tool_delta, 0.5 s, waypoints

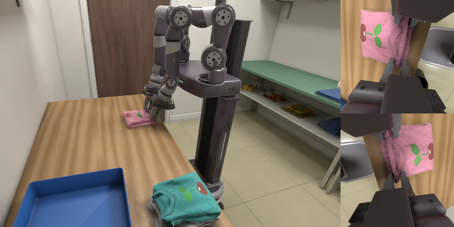R -102 507 1049, -25 92 -28, -88 -35 -34, 23. L -61 507 946, -38 92 4, 88 35 34, 23. Base. Camera 1326, 2 45 89, 100 -5 0

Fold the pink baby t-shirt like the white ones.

R501490495505498501511 L501509496495498499511 B500500500
